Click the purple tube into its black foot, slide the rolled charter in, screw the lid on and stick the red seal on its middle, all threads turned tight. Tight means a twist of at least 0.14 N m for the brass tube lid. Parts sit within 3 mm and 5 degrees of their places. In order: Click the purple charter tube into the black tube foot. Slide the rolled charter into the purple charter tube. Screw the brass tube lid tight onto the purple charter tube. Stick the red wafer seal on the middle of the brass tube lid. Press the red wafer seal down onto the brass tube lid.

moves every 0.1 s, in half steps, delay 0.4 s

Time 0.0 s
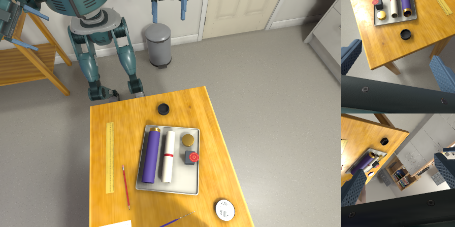C563 R382617388581559497533458585110e293644394 L500618403497565424410532531110e518638492

hold
B500501500
B501503499
B501506498
B502508496
B502511495
B503514494
B503517493
B504519492
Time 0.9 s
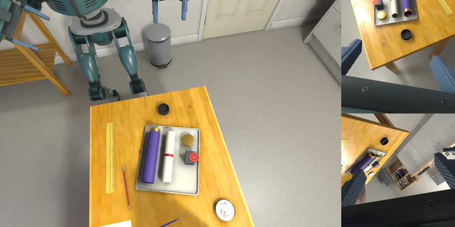C563 R384617388581559497534458584110e295644394 L501618402496565424410532531110e520638491

B505522491
B505524491
B505526490
B506528488
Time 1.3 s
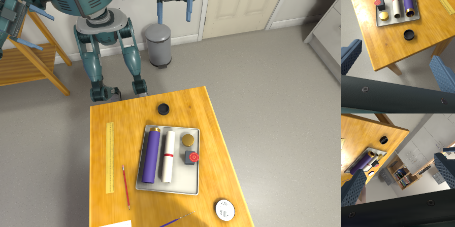C563 R389617388581559495535458584110e301644397 L507618400495565424411532533110e528638488

B507530487
B507531487
B507533487
B507534486
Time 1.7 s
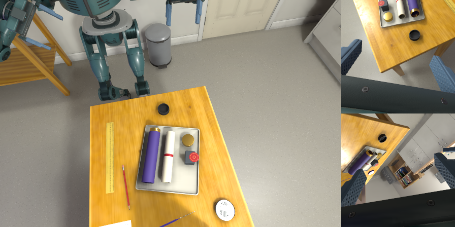C563 R397617388580559493538458583110e310644399 L515618396492565424412532536110e540638484

B508536485
B508537485
B508538485
B508538484
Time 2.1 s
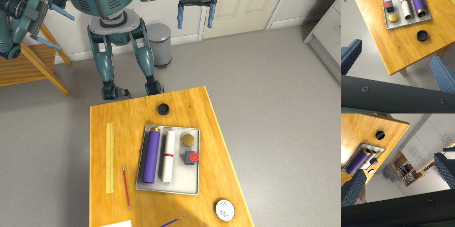C563 R409617388580559490541458581110e322644403 L527618391489565425414532539110e555638477

B508538484
B509538484
B509538484
B508539484
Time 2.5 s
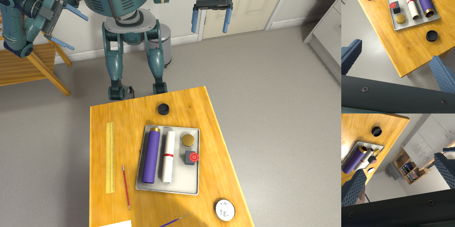C563 R422617387579559486545458579110e336644406 L540618384486565425416532543110e572638469

B508538484
B508538484
B508537485
B508536486
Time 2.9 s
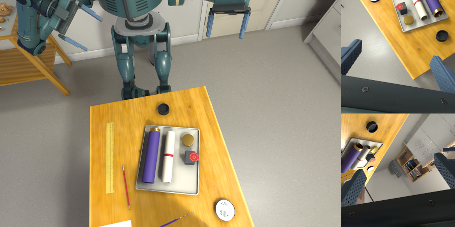C563 R435617385579559482549458577110e350644408 L553618376482565426418531548110e589638460

B507534486
B507533486
B507531487
B507530488
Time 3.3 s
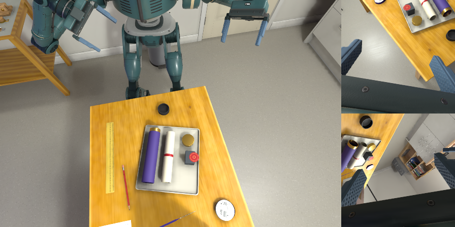C563 R448617383578559478553458574110e364644410 L565618369478565427420531552110e606638450

B506528489
B505526489
B505523490
B504521491
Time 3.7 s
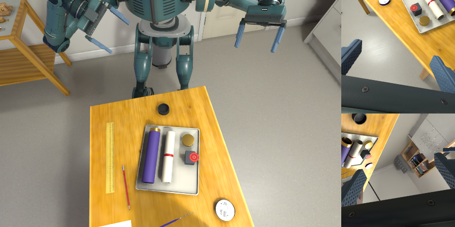C563 R459617380577559475556458572110e376644411 L575618361475565428422531555110e619638441

B504519492
B503517493
B503514495
B502511496
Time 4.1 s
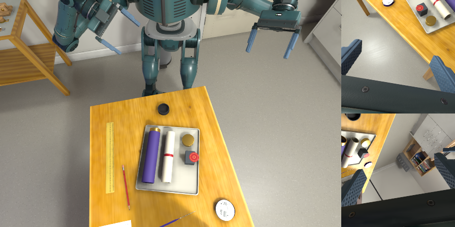C563 R467617378576559472558458570110e385644411 L583618355473565429424531557110e629638434

B502508496
B501505497
hold
hold
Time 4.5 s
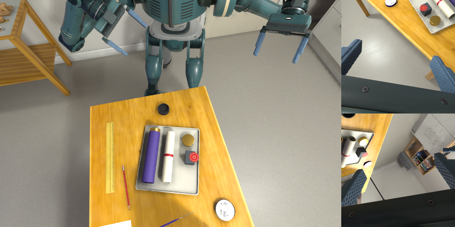C563 R472617376575559471559458569110e391644411 L588618352472565429425531559110e634638430

hold
hold
R501500498500502500460 L500500500500502500460
R501500492502506505460 L491504501501506503460
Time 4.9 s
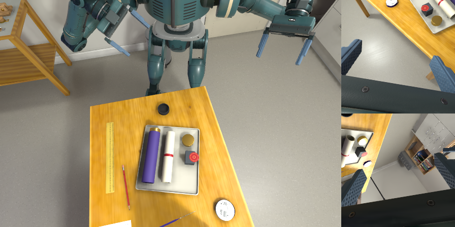C563 R473617376575559471560458569110e392644411 L589618350471565429426531559110e636638429

R502504484503514510460 L478510500504514506460
R506512459506526517500 L458524498507526509460
R509522435507534525500 L432538498509534515468
R514536413507538526500 L411552496509538515500
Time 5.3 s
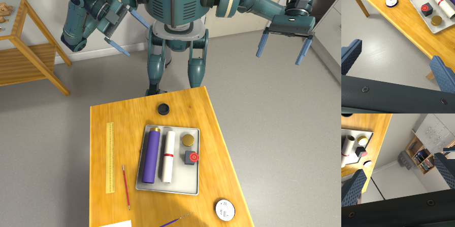C563 R473617376574560470561458568110e391643410 L588618351470565430426531560106e635639429

R517552403504538523462 L401558495509536515500
R517568403503534520500 L396560495507532514500
R515576409501530518500 L398560496506528513500
R511566429499522513500 L422548497504522510500
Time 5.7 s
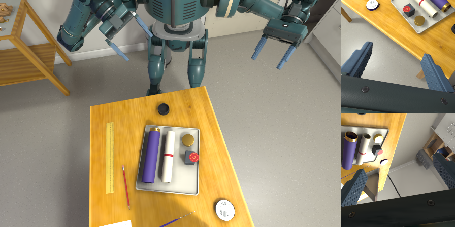C563 R475621364557571459579466552098e395635400 L577625350451565442439522576070e635639428

R508552449498514510500 L447532498501514507500
R506546459499512508500 L458526498501510507500e509444482
R506546459500512506500 L460526497501510507500e505448476
R506548459500512506500 L460528497502510505500e495500470
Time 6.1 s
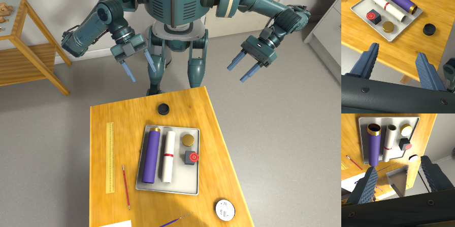C563 R479635344535579450593478530064e404637393 L554638349434563459457512589061e638630423

R505550461500512506500 L460526497501510507500
R505550461500512506500 L458526496501510507500
R503554454499516508500 L452534496501512507500
R504572441497520512500 L431548496501518509500
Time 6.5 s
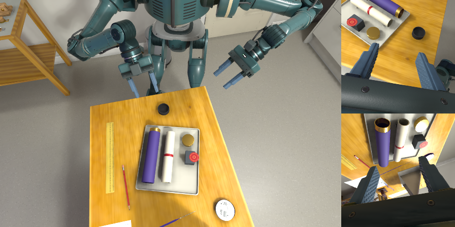C563 R480646334526581447596483521064e408640391 L545645348428560466464509593061e638624418

R502586432497524514500 L413564495504524512500
R499580428497524514500 L407570495504528517500
R497562438496522511500 L412572499504530517500
R496538457497516507500 L425570500502528516500
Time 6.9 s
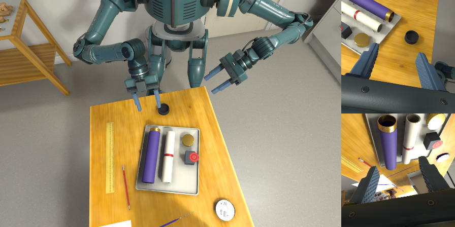C563 R481658324514582444599489510064e415643388 L534652348421556474473506596061e630641409

R498520473499508504500 L441562502502524516500
R499508487497504501500e504494495 L462546502502516512500
L480528501502508505500
hold
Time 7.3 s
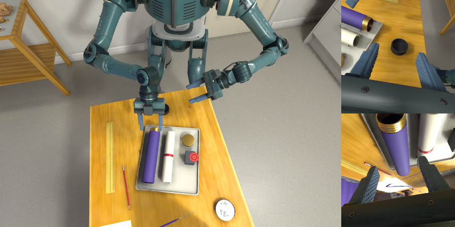C563 R481674310497581442600499493064e424645385 L514668348412547495494501600061e613660401

hold
hold
L500500500
R499502497 L500502500
